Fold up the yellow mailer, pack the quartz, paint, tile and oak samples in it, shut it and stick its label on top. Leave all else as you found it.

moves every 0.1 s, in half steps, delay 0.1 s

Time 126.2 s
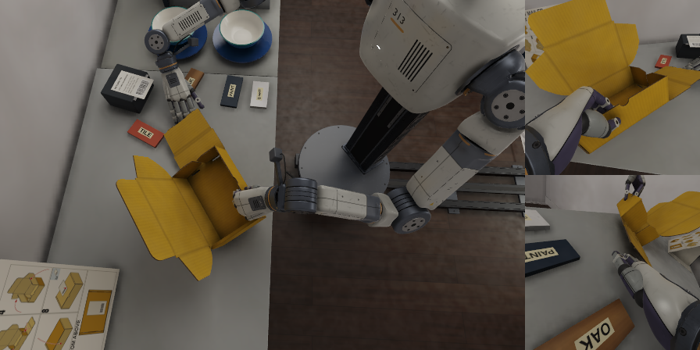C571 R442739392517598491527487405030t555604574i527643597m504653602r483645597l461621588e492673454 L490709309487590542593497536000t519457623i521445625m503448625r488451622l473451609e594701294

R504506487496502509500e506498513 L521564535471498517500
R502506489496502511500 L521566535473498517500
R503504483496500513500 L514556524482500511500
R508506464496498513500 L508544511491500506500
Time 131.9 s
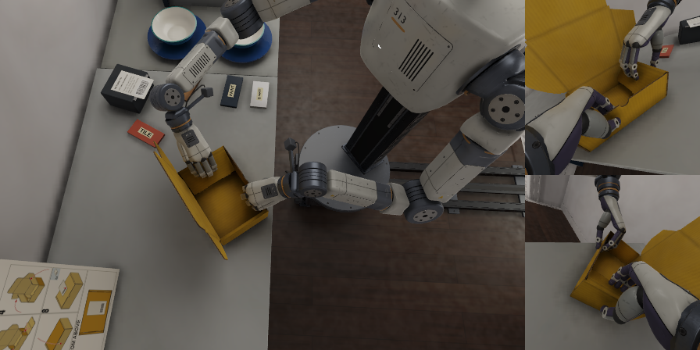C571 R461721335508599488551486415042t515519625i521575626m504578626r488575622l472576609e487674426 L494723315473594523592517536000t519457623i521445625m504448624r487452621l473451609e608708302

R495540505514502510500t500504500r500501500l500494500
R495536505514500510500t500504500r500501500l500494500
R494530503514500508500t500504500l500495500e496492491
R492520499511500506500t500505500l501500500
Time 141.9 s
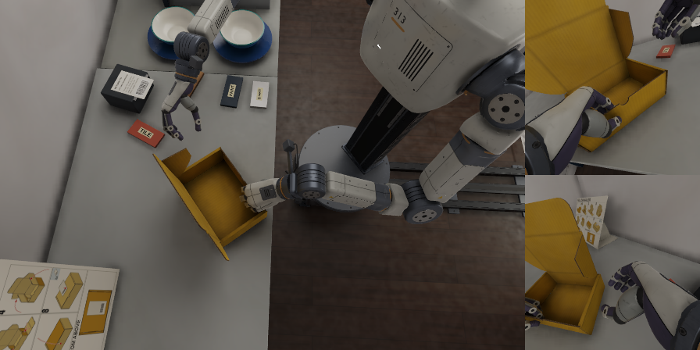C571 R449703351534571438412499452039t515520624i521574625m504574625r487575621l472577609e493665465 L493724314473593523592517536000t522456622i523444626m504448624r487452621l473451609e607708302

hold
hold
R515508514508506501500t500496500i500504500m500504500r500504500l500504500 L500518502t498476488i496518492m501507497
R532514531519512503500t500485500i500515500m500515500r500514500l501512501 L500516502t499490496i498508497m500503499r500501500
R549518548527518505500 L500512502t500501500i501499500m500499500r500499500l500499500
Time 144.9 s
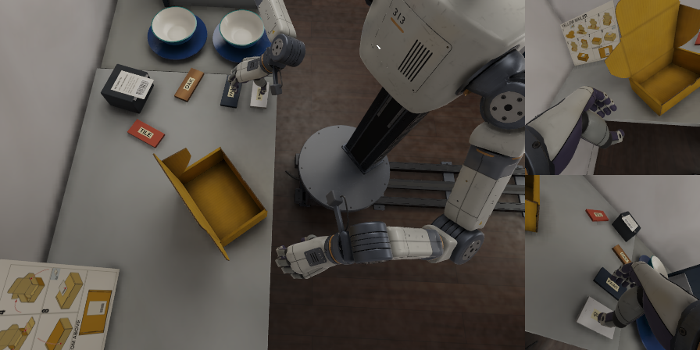C571 R491718396500600508401499510069t515505624i521589625m504589625r487589621l473591609e501671471 L521696271489597523590500543040t515480625i521426625m504426626r488425622l473423609e618694276

hold
hold
hold
R526522518
R549542534
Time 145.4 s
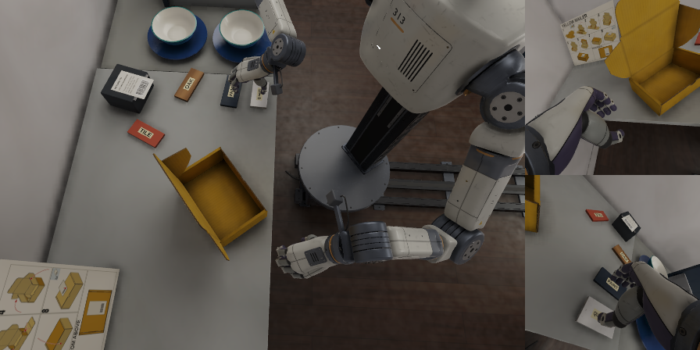C571 R491718395500600508401499510069t515505624i521589625m504589625r487589621l473591609e501671471 L521696271489597523590500543040t515480625i521426625m504426626r488425622l473423609e618694276

R551552536
R533546523
R514540510e507502505
R504536501t500506500i500494500m500495500r500495500l500495501
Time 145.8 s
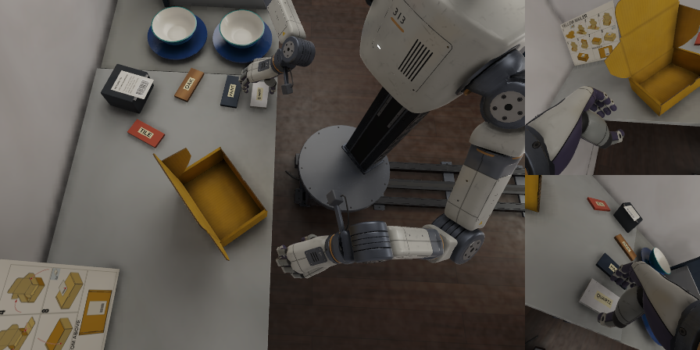C571 R499726401500600508401499510069t515505624i521589625m504589625r487589621l473591609e505672476 L521696271489597523590500543040t515480625i521426625m504426626r488425622l473423609e618694276

R498530500l500495501
R500526500t500506500i500494500m500495500r500495500l500496500
R500516502t500505500i500494500m500495500r500495500l499501499
Rt500504500i500494500m500495500r500495500l499503498
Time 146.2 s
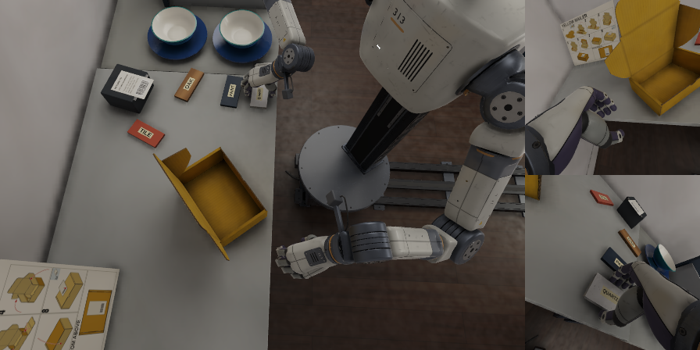C571 R500733401500600508401499510058t515510624i521583625m504584625r487585621l473583611e506673475 L521696271489597523590500543040t515480625i521426625m504426626r488425622l473423609e618694276

Rt500504500i499500500m500495500r500495500
Rt500501500i499500500m500499500r500494500l499502498 L500500500
Rt501511500i500495500m500498500l499495498
Rt502522497i500488499m500495499r500498500
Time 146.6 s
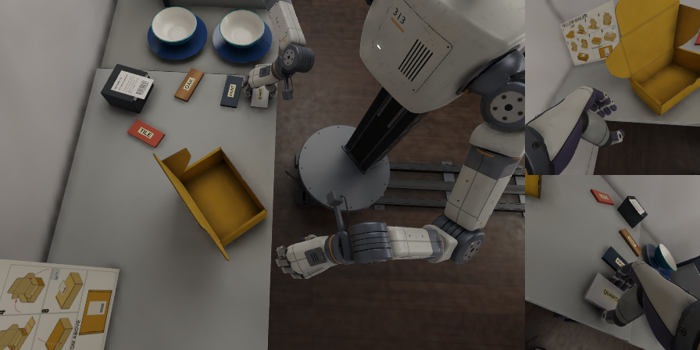C571 R500733401500600508401499510054t515511624i521581625m504580625r487579621l473584611e506673475 L521696271489597523590500543040t515480625i521426625m504426626r488425622l473423609e618694276

Rt502531494i500484498m500493498r500497500
R493484495
R482452489t502530493i500483497m500491498r501496499l500498500
R469420475500498500500
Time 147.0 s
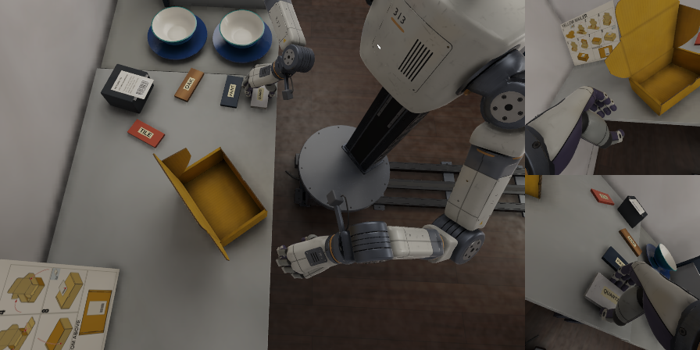C571 R500733401500600508401500510050t515514624i521579625m504580625r487579622l473577609e506673475 L521696271489597523590500543040t515480625i521426625m504426626r488425622l473423609e618694276

R459406465
R453414443500490500500t501529493
R449432422500476500500e458498445
R450456403500460500500e458500438
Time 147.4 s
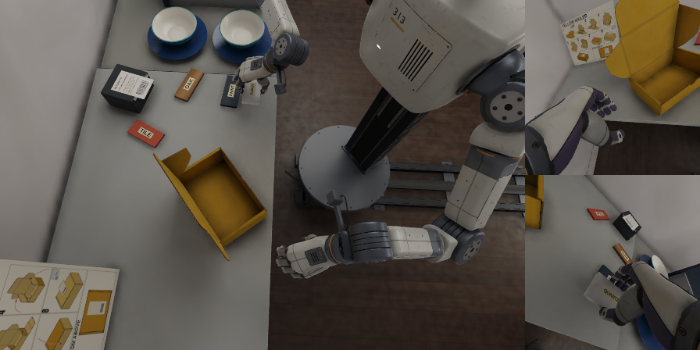C571 R492716394500600508400500508050t516514624i521580625m504580625r488578621l473576609e500671470 L521696271489597523590500543040t515480625i521426625m504426626r488425622l473423609e618694276

R448466392500452500500e460498436
R452474391500452500500e466500435
R450476389500452500500e468498435
R450480389498452500500e470494434
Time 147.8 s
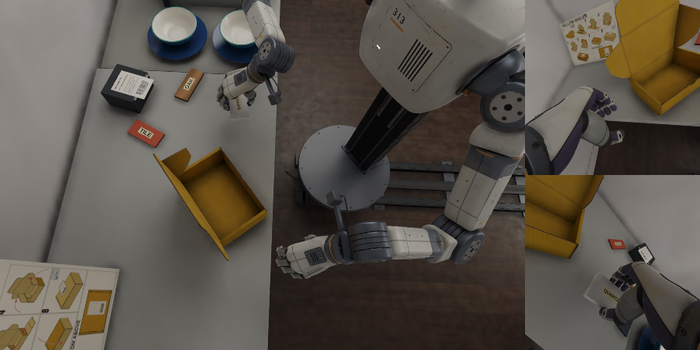C571 R482709375499600508402500479050t516515624i521580625m504580625r488578621l473576609e493671458 L521696271489597523590500543040t515480625i521426625m504426626r488425622l473423609e618694276

R447480388498454500500
R453484387498460500500
R461488383498466500500t500529493m501490498r500497500
R488496386498478502500
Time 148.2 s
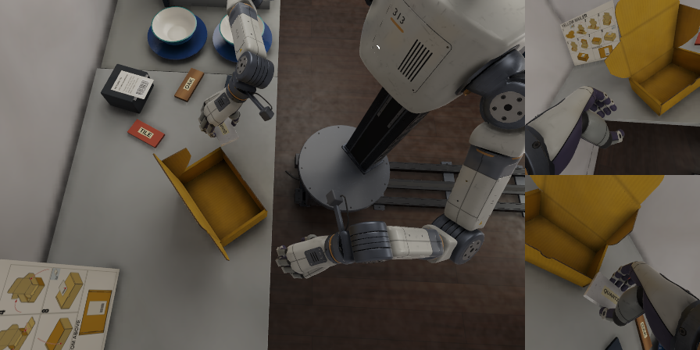C571 R472705352497600507413501450050t516515624i521580625m504580625r488578621l473576609e487670444 L521696271489597523590500543040t515480625i521426625m504426626r488425622l473423609e618694276

R525500390
R543506391e504514387
R537512388500500500500
R513524392
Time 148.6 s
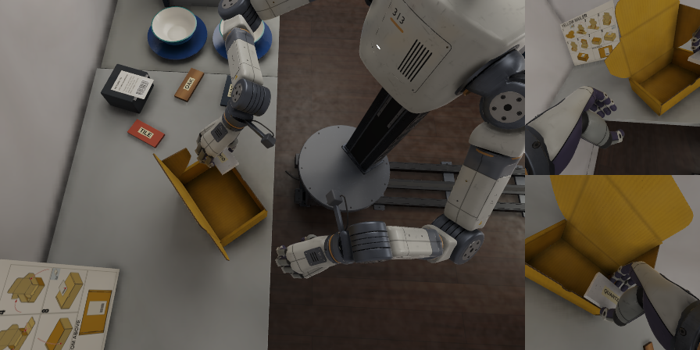C571 R474705331495600506419500442050t515515624i522580625m504580626r488577621l473576609e486672424 L521696271489597523590500543040t515480625i521426625m504426626r488425622l473423609e618694276

R494540401
R485564428
R489596459
R495608485e525534493
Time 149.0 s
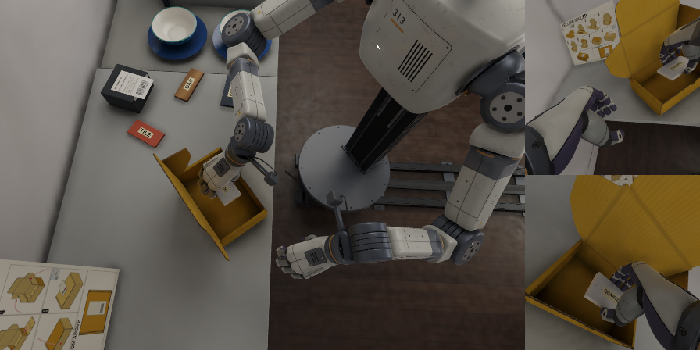C571 R474712311496600507419501442050t515515624i522580625m505580626r488577621l473576609e489674405 L521696271489597523590500543040t515480625i521426625m504426626r488425622l473423609e618694276

R498592498e521528504
R498564500e515520503
R500540502e511514504
R502522500e505508503
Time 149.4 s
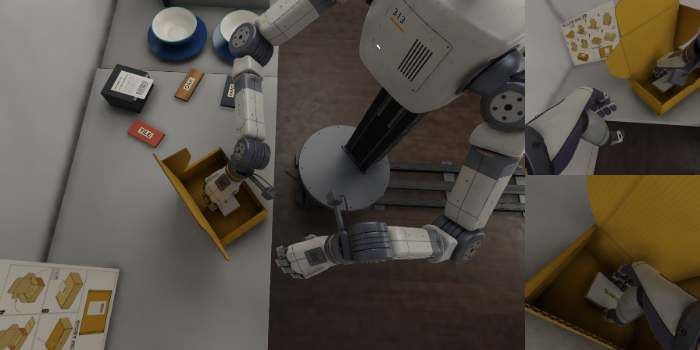C571 R474730309496600507419500442050t515515624i522580625m505580626r488577621l473576609e494680404 L521696271489597523590500543040t515480625i521426625m504426626r488425622l473423609e618694276

hold
R500506502
hold
hold
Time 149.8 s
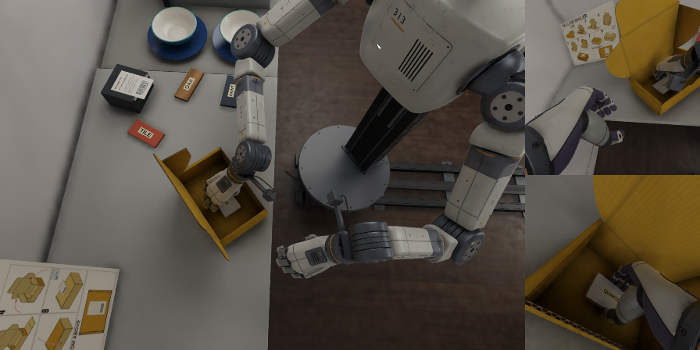C571 R474732309494600507419499442050t515515624i522579625m505580626r488577620l473576609e494680404 L521696271489597523590500543040t515480625i521426625m504426626r488425622l473423609e618694276

R500500500500500500500
hold
hold
hold
R500500500500500500500
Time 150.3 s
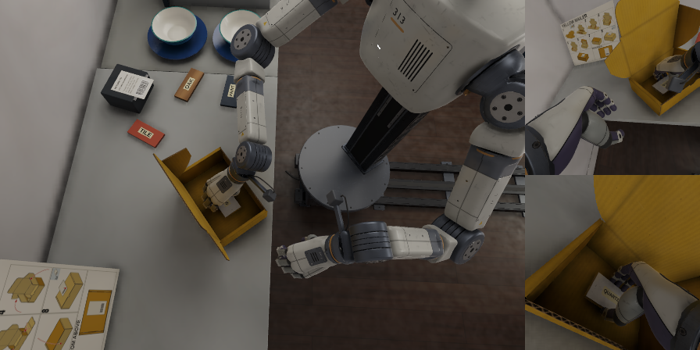C571 R474732309494600507419499442050t515515624i522579625m505580626r488577621l473576609e494680404 L521696271489597523590500543040t515480625i521426625m504426626r488425622l473423609e618694276

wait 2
Rt502529493
Rt502521496i499488498m500493498r500499501
R500504500500500498500t500506500i500496500m500498500r500499500
R500506502499500496500t500499500i500501500m500501500r500501500l500501500
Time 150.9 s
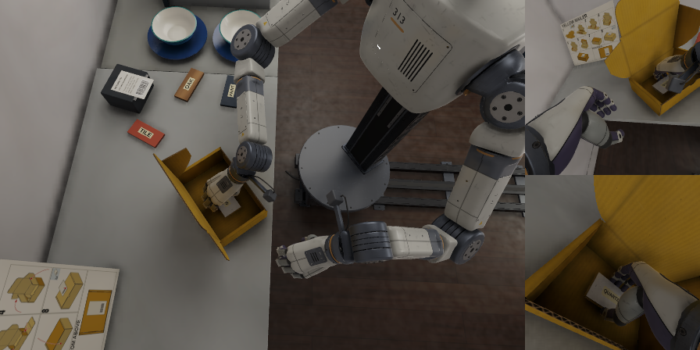C571 R474732309493600507419499442050t515514624i521580625m504580626r488577621l473576609e494680404 L521696271489597523590500543040t515480625i521426625m504426626r488425622l473423609e618694276

Rt500497500i500503500m500503500r500504500l500504500
Rt500495500i500505500m500506500r500507500l500507500
Rt500490500i500510500m500510500r500513501l500512500
Rt500493500i500507500m500505500r500512501
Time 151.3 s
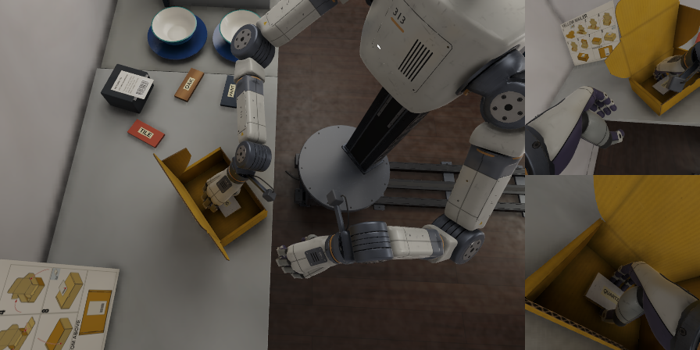C571 R474732309495600507419500442058t515511624i521583625m504584626r488580621l473580609e495681404 L521696271489597523590500543040t515480625i521426625m504426626r488425622l473423609e618694276

Rt500497500i500506500r500506501
Rr500500501
R498502500t500501500i499503500r500498500l500501500
hold
Rl500501500
R500498500
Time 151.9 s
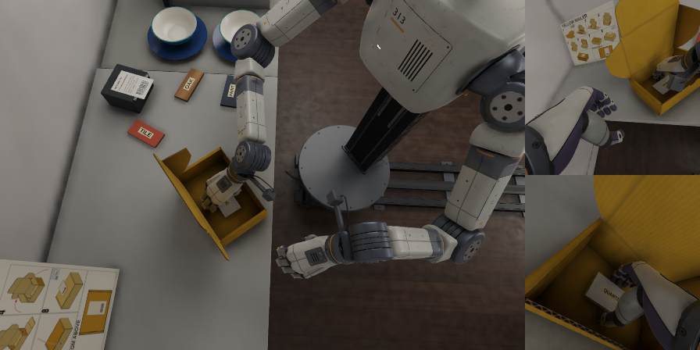C571 R474732309495600507419500442070t515505624i521591626m504589626r488589622l472590609e494681404 L521696271489597523590500543040t515480625i521426625m504426626r488425622l473423609e618694276

R500486500i500500499
R500466500i500499500
R500428502i500497500
R504400509498500498500
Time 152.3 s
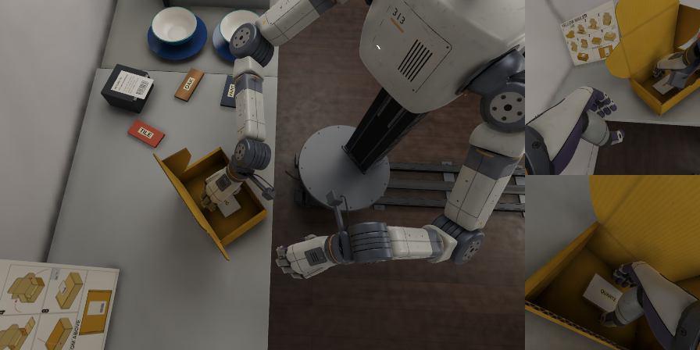C571 R474728309495600507419500442070t515505624i521591625m504589626r488589622l472590609e494680404 L521696271489597523590500543040t515480625i521426625m504426626r488425622l473423609e618694276

R509392537493500495500e468468538
R510412569491500494500
R500442602491500494500
R483470621495500495500
